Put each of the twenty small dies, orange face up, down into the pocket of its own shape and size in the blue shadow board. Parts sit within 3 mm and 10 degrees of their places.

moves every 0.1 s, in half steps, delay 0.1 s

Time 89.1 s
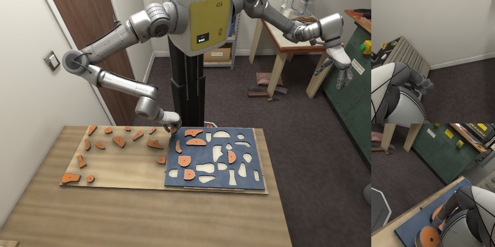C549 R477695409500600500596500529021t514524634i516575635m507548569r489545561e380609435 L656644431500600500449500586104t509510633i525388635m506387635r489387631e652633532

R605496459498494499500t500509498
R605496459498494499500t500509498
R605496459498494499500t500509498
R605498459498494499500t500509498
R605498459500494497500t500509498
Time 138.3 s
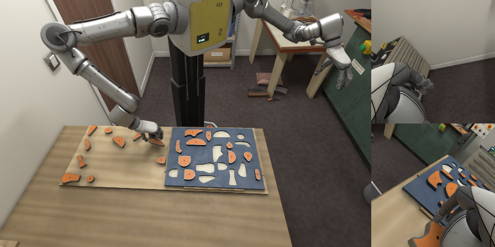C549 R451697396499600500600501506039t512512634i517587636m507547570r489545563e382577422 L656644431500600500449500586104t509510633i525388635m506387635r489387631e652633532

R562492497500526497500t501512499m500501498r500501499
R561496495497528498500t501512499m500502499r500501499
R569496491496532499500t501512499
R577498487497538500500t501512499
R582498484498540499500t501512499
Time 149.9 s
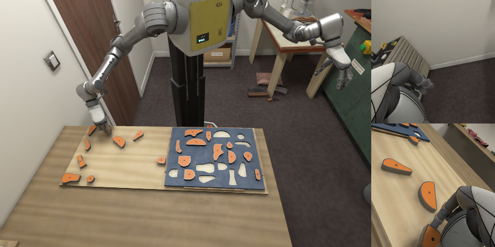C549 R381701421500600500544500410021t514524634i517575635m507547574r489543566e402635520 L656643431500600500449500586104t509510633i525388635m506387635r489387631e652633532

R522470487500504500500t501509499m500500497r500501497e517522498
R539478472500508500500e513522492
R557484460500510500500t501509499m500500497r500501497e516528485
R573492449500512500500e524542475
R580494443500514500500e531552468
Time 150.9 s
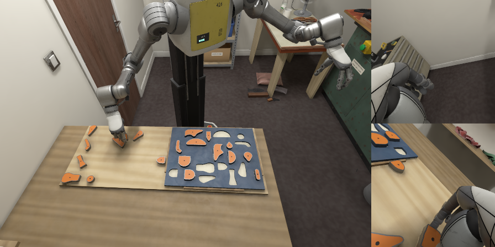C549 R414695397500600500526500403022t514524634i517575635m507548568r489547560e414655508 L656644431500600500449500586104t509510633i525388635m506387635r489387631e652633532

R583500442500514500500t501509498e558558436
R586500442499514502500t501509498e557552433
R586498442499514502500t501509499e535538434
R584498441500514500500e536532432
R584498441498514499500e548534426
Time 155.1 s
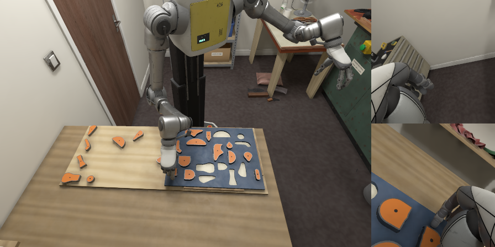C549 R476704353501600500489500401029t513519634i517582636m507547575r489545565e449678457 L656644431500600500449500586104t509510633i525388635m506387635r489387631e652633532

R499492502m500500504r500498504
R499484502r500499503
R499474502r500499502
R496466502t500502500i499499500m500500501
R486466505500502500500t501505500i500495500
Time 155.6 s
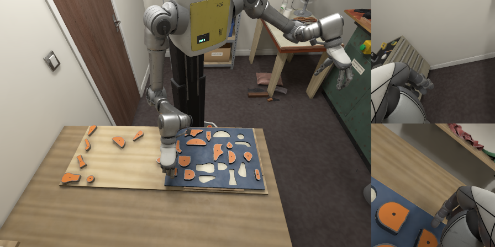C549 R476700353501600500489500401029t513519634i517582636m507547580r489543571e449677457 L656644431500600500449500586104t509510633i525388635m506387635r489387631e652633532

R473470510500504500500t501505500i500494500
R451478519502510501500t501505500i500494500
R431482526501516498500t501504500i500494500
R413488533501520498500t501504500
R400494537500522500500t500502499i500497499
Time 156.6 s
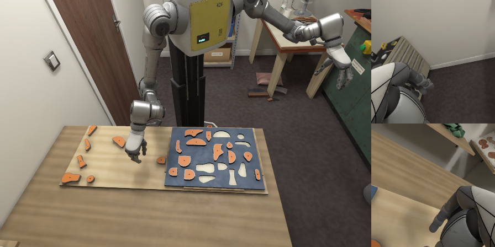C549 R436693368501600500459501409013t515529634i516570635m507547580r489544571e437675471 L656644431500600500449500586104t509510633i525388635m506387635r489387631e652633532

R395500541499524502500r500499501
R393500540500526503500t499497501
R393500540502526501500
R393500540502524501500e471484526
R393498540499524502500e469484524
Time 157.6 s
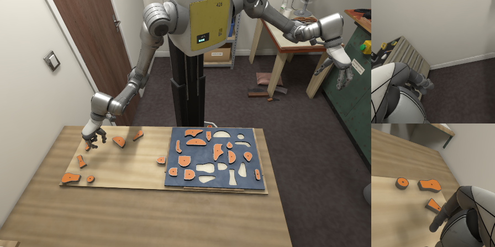C549 R379693389501600500423501436015t515528634i517572635m507547581r489543571e423667486 L656644431500600500449500586104t509510633i525388635m506387635r489387631e652633532

R410502533499522502500
R428504529499518502500
R443508523500512503500
R464510515502508501500
R480510510
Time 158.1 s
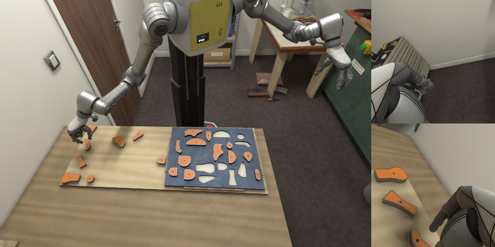C549 R359695396501600500414501449015t515529634i517572635m507547581r489543571e418664487 L656644431500600500449500586104t509510633i525388635m506387635r489387631e652633532

R491508506499502502500
hold
hold
hold
R502514501500502500500
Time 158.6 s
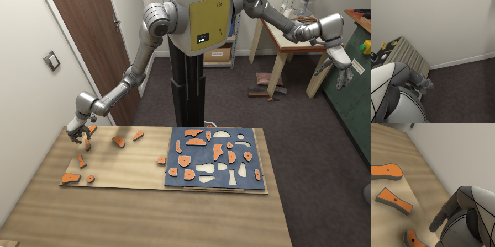C549 R358696397500600500413500451015t515529634i517572635m507547581r489543571e418664487 L656644431500600500449500586104t509510633i525388635m506387635r489387631e652633532

R502532501
R502538501
R500536503
R500528503
R500518503
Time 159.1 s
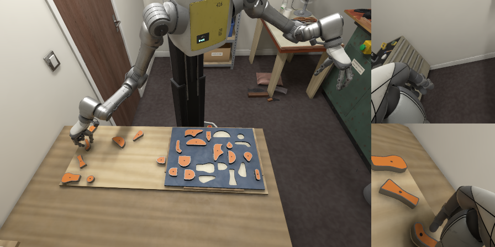C549 R358705397500600500413501451015t515529634i517572635m507547581r489543571e421666486 L656644431500600500449500586104t509510633i525388635m506387635r489387631e652633532

hold
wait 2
Rt501503500i500498500
Rt501506500i500494500
Rt502509500i501491500
Rt500501500i500499500m500500499
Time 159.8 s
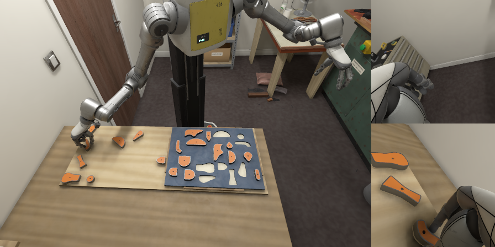C549 R358706397500600500413500451009t516532634i517568635m507547581r489543571e422667486 L656644431500600500449500586104t509510633i525388635m506387635r489387631e652633532

Rt500505499i500496499m500500497r500501498
Rt501507498i501494498m500500496r500500497
R499496502t501509498i501492498r500500497
R499490502t500508498m500500497r500500497
R499478502t500507498i501493498m500500497r500500497
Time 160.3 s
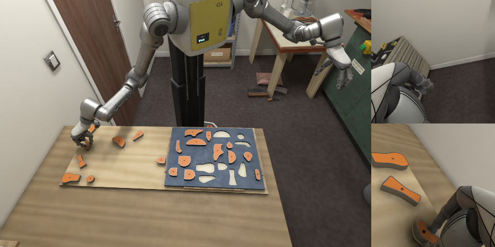C549 R358706397500600500413500451005t516536634i517565635m507547577r489543568e421667486 L656644431500600500449500586104t509510633i525388635m506387635r489387631e652633532

R499464502t500507498m500500497r500500497
R507458500t500507498m500500497r500501497
R520466503500498500500t500507498m500500497r500501497
R542474501500494500500
R563480499500492500500t500507498i501492498m500500497r500501497e515506516
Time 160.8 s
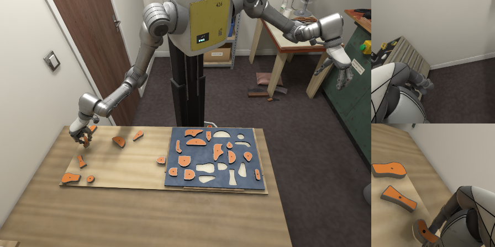C549 R363697397500600500414500450005t516536634i517565635m507548572r489544563e421666488 L656644431500600500449500586104t509510633i525388635m506387635r489387631e652633532

R583486499500490500500
R599492501501488498500t500507498m500500497r500501498
R608496499501486498500e513498532
R611498498501486498500t500508498m500501498r500501499e486480542
R607500500500486497500e478478536
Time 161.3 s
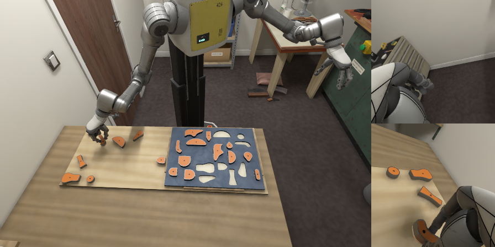C549 R386695396499600500419499441005t516536634i517565635m507548569r489546561e426668493 L656644431500600500449500586104t509510633i525388635m506387635r489387631e652633532

R609500501500486497500e490488523
R610500500500484497500e493494512
R611500498501484498500e496496502
R608502499501486498500e512508494
R608500499500486497500e517512488
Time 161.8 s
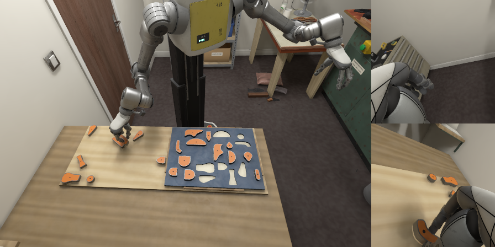C549 R415695396499600500427499431005t516536634i517565635m507549568r489546560e424665499 L656644431500600500449500586104t509510633i525388635m506387635r489387631e652633532

R611500498500486497500e506510482
R610500500501486498500e511512476
R608500499502486497500e530522473
R610500497502484497500e530522467
R610500497501484498500e515518459
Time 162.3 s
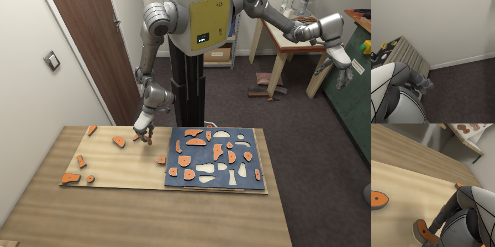C549 R445695395499600500436500423005t516536634i517565635m507549568r489546560e429668494 L656644431500600500449500586104t509510633i525388635m506387635r489387631e652633532

R608500499501486498500e521520456
R608500499501486498500e541524458
R608500499501486498500e542522454
R608500499500486497500e530518443
R608500499500486497500e537518443
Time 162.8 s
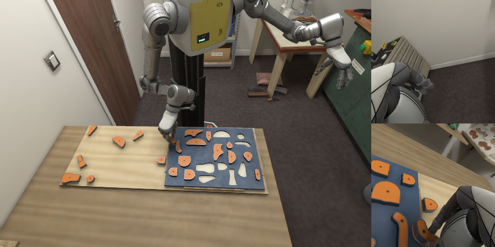C549 R475695394499600500447500415005t516536634i517565635m507549568r489546560e438674483 L656644431500600500449500586104t509510633i525388635m506387635r489387631e652633532

R608500499501486498500e557520450
R608500499501486498500e569518457
R608498499501484498500e572514461
R608498499501484498500e570510463
R607498497501486498500t500507498e572508464
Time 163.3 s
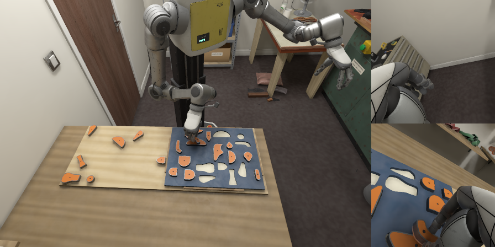C549 R505695393499600500459500409005t516536634i517565635m507549568r489546560e452678471 L657644431500600500449500586104t509510633i525388635m506387635r489387631e652633532

R606498499500486497500e574504465
R606498499500486497500e572502467
R608498499501486498500e575498466
R608498499501486498500e575492466
R608498499500486497500e571490465
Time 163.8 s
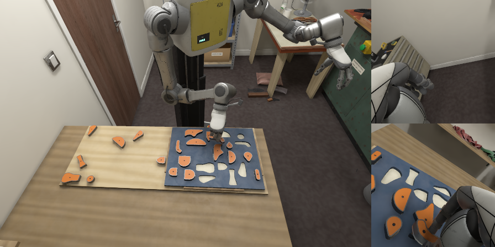C549 R534695393499600501471500404005t516536634i517565635m507549568r489546560e472679461 L657644431500600500449500586104t509510633i525388635m506387635r489387631e652633532

R600500500500486497500e554488448
R593502499500488497500e547486443
R577506497500490497500e536484445
R558512499501492498500e527486458
R538516499501494498500e518490476
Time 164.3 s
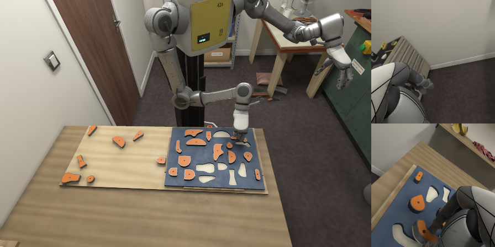C549 R560696392499600500481500402005t516536634i517565635m507549568r489546560e487676449 L657644431500600500449500586104t509510633i525388635m506387635r489387631e652633532

R523516500500496497500
R509514502
R502506501
hold
hold
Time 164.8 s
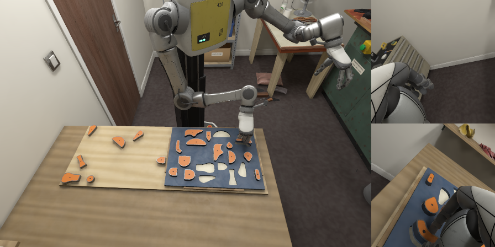C549 R565700392500600500483500401005t516536634i517565635m507549568r489546560e489675446 L657644431500600500449500586104t509510633i525388635m506387635r489387631e652633532

hold
hold
R494498501
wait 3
R497500500499500502500
R497504500496502505500
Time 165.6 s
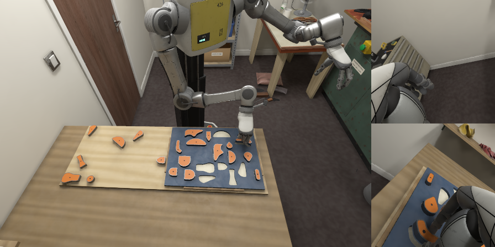C549 R564700392500600500483500401005t516536634i517565635m507549568r489546560e489675446 L657644431500600500449500586104t509510633i525388635m506387635r489387631e652633532

R497508500494502508500
R499508502
R497510500
R497510500
R496510502
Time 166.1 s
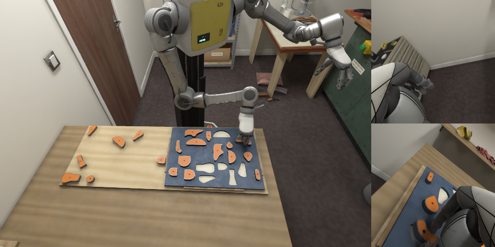C549 R564703392496600497483497402005t516536634i517565635m507549568r489546560e489675446 L657644431500600500449500586104t509510633i525388635m506387635r489387631e652633532

hold
R497500500
hold
hold
R497500500t500506499i501494498
Rt500502499i500498499
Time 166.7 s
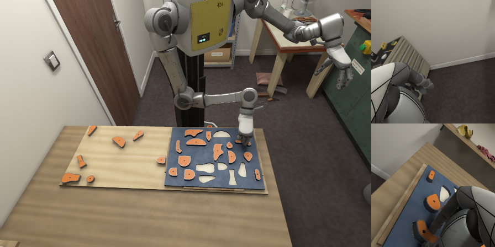C549 R564704392496600497483497402005t516535634i517565635m507549568r489546560e489675447 L657644431500600500449500586104t509510633i525388635m506387635r489387631e652633532

Rt500499500i500501500
hold
Rt500499500
Rt500498500i500501500
Rt500496500i500502500
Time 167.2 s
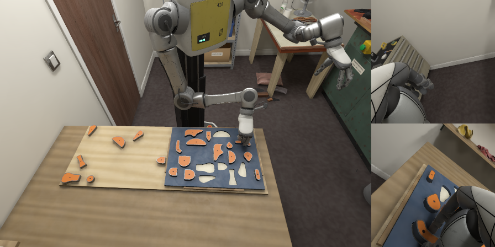C549 R564704392496600497483497402007t516535634i517567636m507549568r489546560e489675447 L657644431500600500449500586104t509510633i525388635m506387635r489387631e652633532

Rt499495500i499503499
Ri499502500
Ri500501500
R497498500t499497501
R497492500
R497484500i500499500
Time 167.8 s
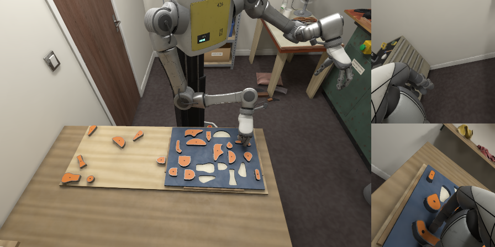C549 R564704392496600497483497402013t515530634i517570635m507549568r489546560e489675447 L657644431500600500449500586104t509510633i525388635m506387635r489387631e652633532

R497472500t500501500i499500500m500500502r500499504
R496464502t500501500i499502500m500499508r500499506
R486466502500502500500t500497500i500506500m500499505r500499506
R470470503500504500500t499493500i500509500m500497506r500499506
R445476504500506500500t498489500i500511500m499499504r500499505e471506498
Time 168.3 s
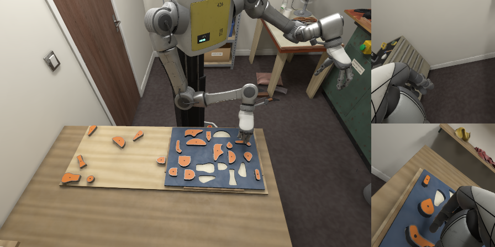C549 R563697392496600497482497402014t515529634i516572635m507548573r489545566e490674446 L657644431500600500449500586104t509510633i525388635m506387635r489387631e652633532

R422482504500508500500t498489500i500511500m499500506r500499504e452512504
R402488504500510500500r500499502e438514513
R391494506500512500500e427514521
R385498507502512501500e421510526
R382498507502512501500e420506527
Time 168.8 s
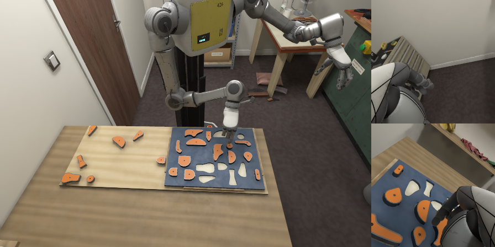C549 R542693393497600497475497403034t513516634i516586635m506547580r489543571e475678450 L656644431500600500449500586104t509510633i525388635m506387635r489387631e652633532

R382498507500514500500e417504531
R382500507500514500500e416500532
R385500507502512501500e420496537
R385500507502512501500e436494559
R385500507500514500500e441492569
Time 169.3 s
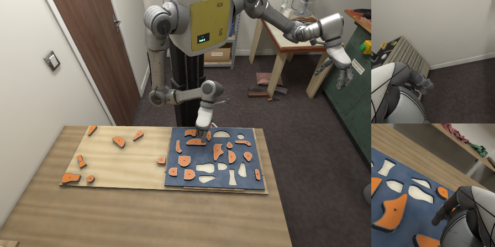C549 R512693395498600499464498407034t513516634i516586635m506547580r489543571e452678459 L656644431500600500449500586104t509510633i525388635m506387635r489387631e652633532

R385500507499514502500e453490577
R382500507499512502500e450486570
R382500507499512502500e437478558
R382500507500514500500e430472547
R385500507500514500500e431466546
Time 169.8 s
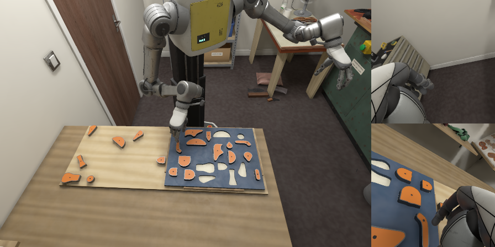C549 R481693397498600500453499412034t513516634i516586635m506547580r489543571e437674478 L657644432500600500449500586104t509510633i525388635m506387635r489387631e652633532

R385500507499512502500e431464546
R385498507499512502500e435460547
R384498508498512499500e440458547
R387498508498512499500e444456545
R384500508500514500500e448454543
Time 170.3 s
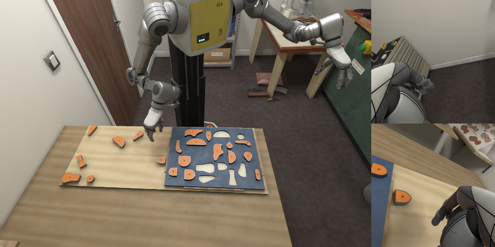C549 R451693398499600500443499417034t513516634i516586635m506547580r489543571e418664491 L656644431500600500449500586104t509510633i525388635m506387635r489387631e652633532

R385498507499514502500e455452541
R387498508499512502500e458454539
R387500508499512502500e464456535
R394502508500512500500e470460530
R405502507500512500500e474466525
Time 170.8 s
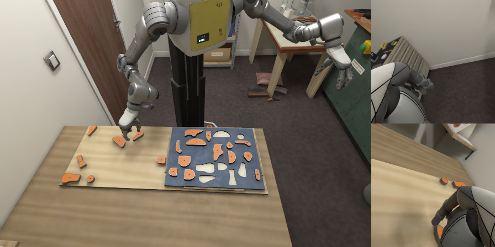C549 R420693400500600500434500425034t513516634i516586635m506547580r489543571e406651502 L656644431500600500449500586104t509510633i525388635m506387635r489387631e652633532

R424504505497508500500
R441508506499506502500
R459512505499506502500
R478512503
R490508503
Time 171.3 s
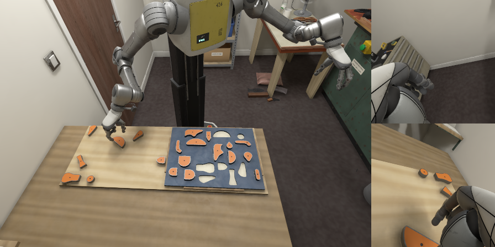C549 R402694401500600500429500430034t513516634i516586635m506547580r489543571e402645506 L656644431500600500449500586104t509510633i525388635m506387635r489387631e652633532

R496502502500500500500
hold
R499498502
hold
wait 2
R502500501
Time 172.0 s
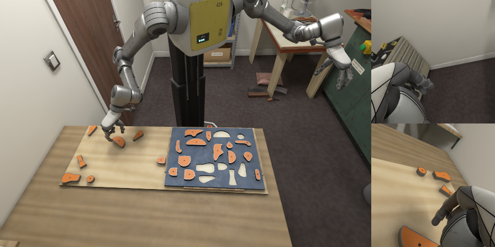C549 R400695402500600500429500430034t513516634i516586635m506547580r489543571e402645507 L656644431500600500449500586104t509510633i525388635m506387635r489387631e652633532

hold
hold
hold
R500518503
R500534503
R499540502
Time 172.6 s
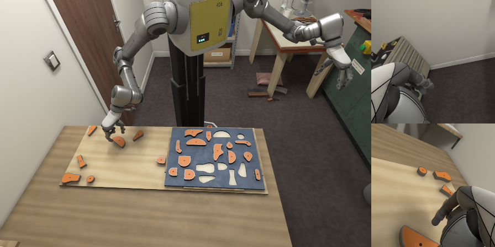C549 R401697402500600500429500430034t513516634i516586635m506547580r489543571e403645507 L656644431500600500449500586104t509510633i525388635m506387635r489387631e652633532

R499536502e510508500
R499528502
R499518502
hold
hold
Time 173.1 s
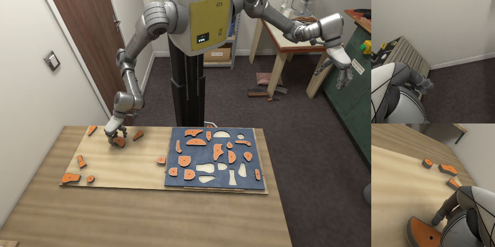C549 R401705402500600500429500430034t513516634i516586635m506547580r489543571e405648507 L656644431500600500449500586104t509510633i525388635m506387635r489387631e652633532

hold
Rt501505500i500497500
Rt501506500i500493500
Rt501506500i500490500
Rt501504500i500495500
Rt500499500i500495500
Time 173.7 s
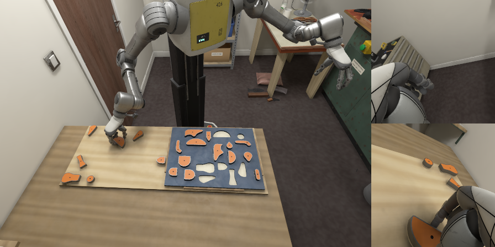C549 R401706402500600500429500430026t514521634i516579636m507547580r489543571e406648507 L656644431500600500449500586104t509510633i525388635m506387635r489387631e652633532

Rt500503499i500496499
R499500502t501508498i501492498m500500498r500500498
Rt501513498i501489498m500500496r500500497
R499496502t501512498r500500497
R499488502t501512498i501489498m500500497r500500497
R499478502t500512498i501488498m500500497r500500497
R499464502t500512498m500500497r500500497
